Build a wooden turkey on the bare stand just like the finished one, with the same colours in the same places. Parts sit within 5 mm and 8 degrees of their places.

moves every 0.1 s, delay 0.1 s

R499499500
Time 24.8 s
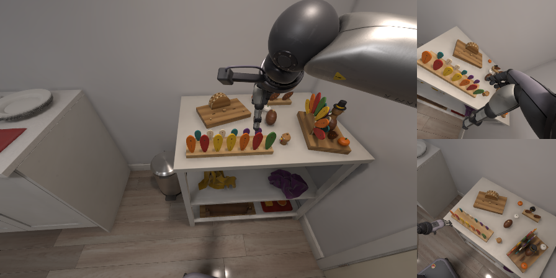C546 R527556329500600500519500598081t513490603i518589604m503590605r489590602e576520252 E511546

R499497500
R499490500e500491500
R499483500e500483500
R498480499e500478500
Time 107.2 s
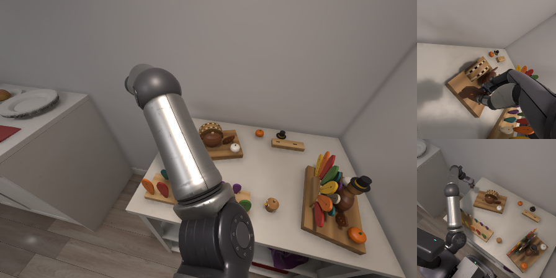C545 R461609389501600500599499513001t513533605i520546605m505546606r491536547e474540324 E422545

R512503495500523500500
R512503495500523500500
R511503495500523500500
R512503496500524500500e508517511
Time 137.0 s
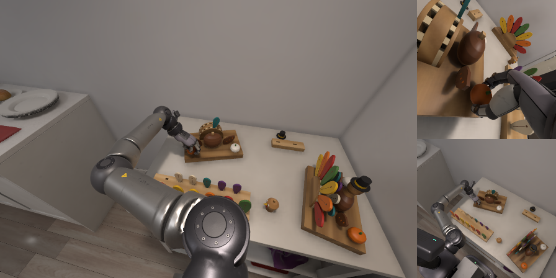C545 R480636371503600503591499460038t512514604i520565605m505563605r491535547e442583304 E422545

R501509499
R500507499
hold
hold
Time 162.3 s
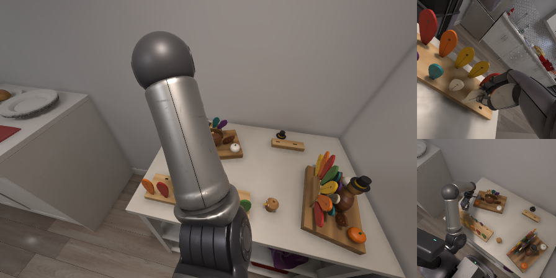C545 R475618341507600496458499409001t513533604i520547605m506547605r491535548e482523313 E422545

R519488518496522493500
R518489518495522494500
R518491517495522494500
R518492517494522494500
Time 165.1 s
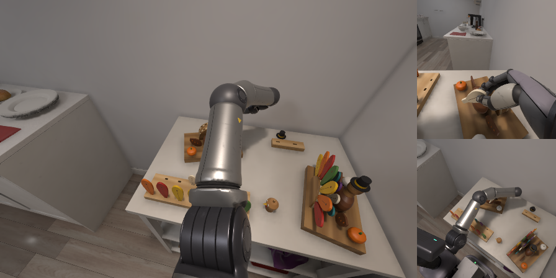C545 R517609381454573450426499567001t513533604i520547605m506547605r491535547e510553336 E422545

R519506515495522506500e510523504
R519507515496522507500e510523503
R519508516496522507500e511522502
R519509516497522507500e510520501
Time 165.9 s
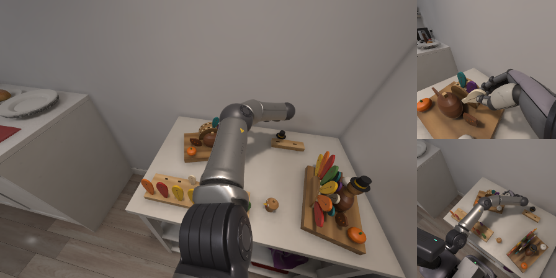C545 R531615395421558479474499597001t513533604i520547605m506547605r491535547e517568338 E422545

R503517513499515505500
R492515506500509503500
R489509501
R492504499t502514495r500501500
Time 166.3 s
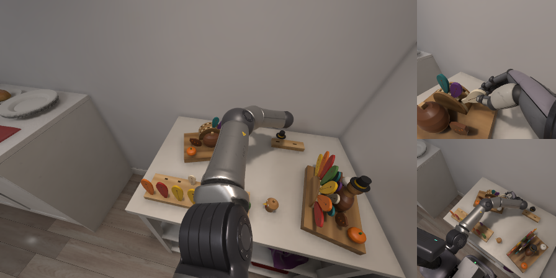C545 R532621399416553493491499600001t513533604i520547605m506547605r491535547e518572338 E422545

hold
hold
hold
R497501498501501500500
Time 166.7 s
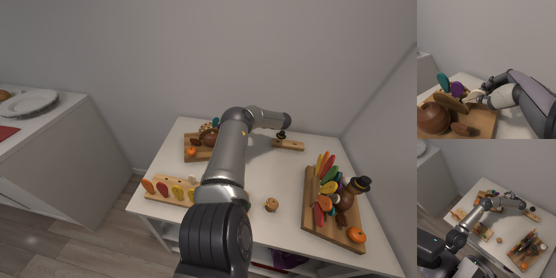C545 R531622400416553493491499600001t513533604i520547605m506547605r491536547e518571338 E422545

R494503498
R492504497501502500500
R491504498
R490504498
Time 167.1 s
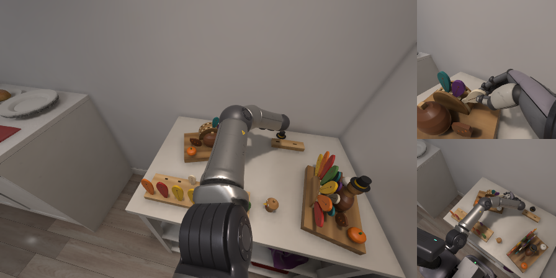C545 R529623399415553495493498600001t513533604i520547605m506547605r491536547e517570338 E422545

R489505498
R490505498
R490505498
hold
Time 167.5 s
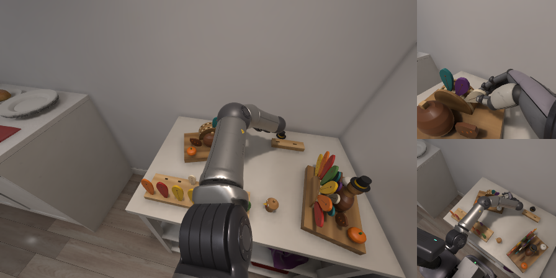C545 R526625399415553496493497600001t513533604i520547605m506547605r491536547e515568338 E422545

hold
R499499499500499499500
hold
hold
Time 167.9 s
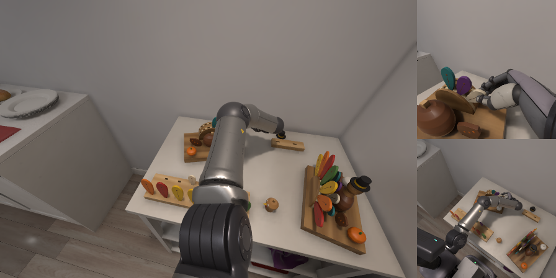C545 R525626399416553495493498600001t513533604i520547605m506546605r491536547e515567339 E422545

R498500499500500500500t501511496i499494498m499494497
Rt500504499i500498499m500498499
Rt500499500i500501500m500501500
Rt500498500i500502500m500502500
Rt500497500i500503500m500503500
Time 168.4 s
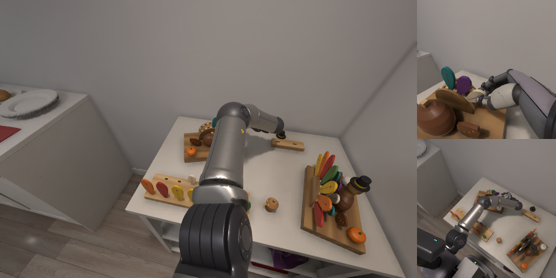C545 R525626399416554495492498600003t513532605i520547605m506547605r491536547e515567339 E422545

R499499499t500496500i500504500m500504500
Rt500493500i500506500m500506500r500499504
Rt500495500r500498505
Rr500498506
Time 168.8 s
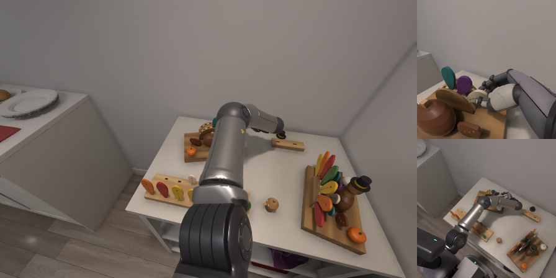C545 R525626399416553495492498600012t512527605i520552605m506552605r491536548e515567339 E422545

Rr500499504
Rr500499503
Rr500500502
R500498499
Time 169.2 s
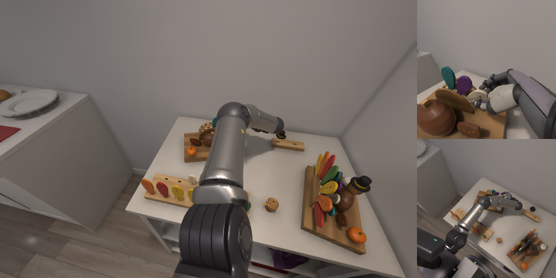C545 R525626399416554495492498600018t512524605i520555605m506555605r491534554e515567339 E422545

R507494500
R515488501
R519478501
R517470500
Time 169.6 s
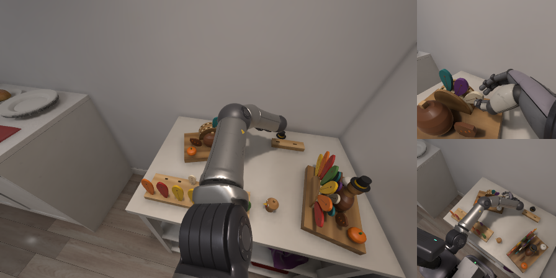C545 R528623399416554495492498600018t512524605i520555605m506555605r491534555e516568338 E422545

R510468499
R504472499
R500482499
hold
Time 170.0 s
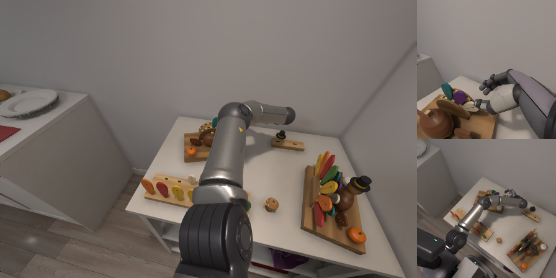C545 R532613399416554495492498600018t512524605i520555605m506555605r491534555e516567338 E422545

hold
hold
hold
B504502496
B511506488
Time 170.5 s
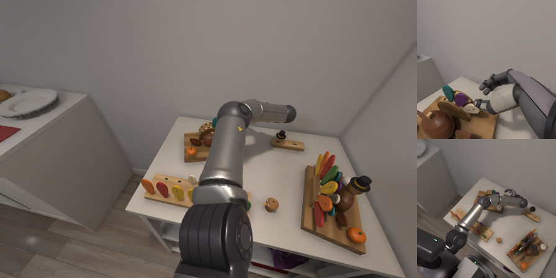C545 R532612399416554495492498600018t512524605i520555605m506555605r491534555e515566338 E422545

B519511479
B527516471
B534519463
B541522456
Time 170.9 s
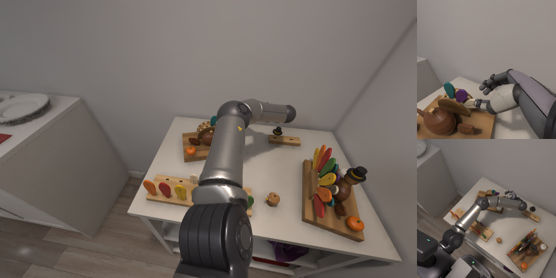C545 R532612399416553495492498600018t512524605i520555605m506555605r491534555e514566338 E422545

B547525450
B553528444
B557530439
B560531436
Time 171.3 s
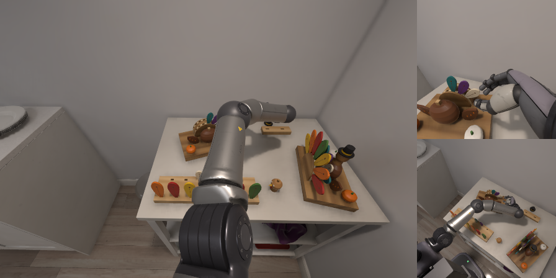C545 R532612399416553495492498600018t512524605i520555605m506555605r491534555e515566340 E422545

B562532434
B564533432
B564533432
B563532433
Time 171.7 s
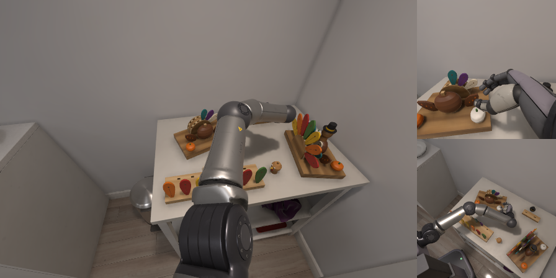C545 R532612399416553495492498600018t512524605i520555605m506555605r491534555e515566339 E422545

B561531435
B558530438
B554528442
B549526447
